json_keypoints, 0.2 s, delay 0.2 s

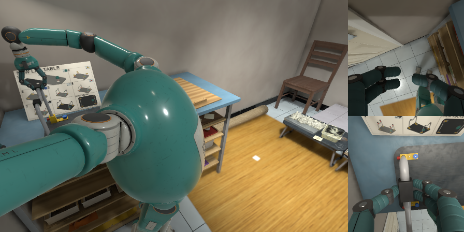R 590 -201 1104, -3 -2 -100, -80 -60 4, 21, tips 0 -19 145, 12 18 147, -12 19 147. L 306 314 1099, 14 13 -98, 24 -97 -9, 18, tips 0 18 129, 12 -17 131, -12 -17 131. Base. Camera -190 555 1466, 11 -84 -54, -99 -13 -1
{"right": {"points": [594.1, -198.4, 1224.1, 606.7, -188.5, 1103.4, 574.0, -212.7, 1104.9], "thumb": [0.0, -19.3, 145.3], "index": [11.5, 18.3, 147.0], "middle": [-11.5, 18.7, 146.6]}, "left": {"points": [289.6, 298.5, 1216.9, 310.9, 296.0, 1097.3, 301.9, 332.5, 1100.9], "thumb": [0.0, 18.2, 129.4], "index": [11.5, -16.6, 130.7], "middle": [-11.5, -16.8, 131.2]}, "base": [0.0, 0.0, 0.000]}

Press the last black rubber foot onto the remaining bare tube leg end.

{"right": {"points": [595.5, -198.6, 1236.4, 613.3, -184.5, 1115.4, 569.3, -217.2, 1117.6], "thumb": [0.0, -28.9, 145.4], "index": [11.5, 28.0, 147.1], "middle": [-11.5, 27.5, 146.6]}, "left": {"points": [290.4, 298.5, 1215.9, 311.5, 296.0, 1096.3, 302.5, 332.5, 1099.9], "thumb": [0.0, 18.0, 129.3], "index": [11.5, -16.8, 130.8], "middle": [-11.5, -16.1, 131.2]}}
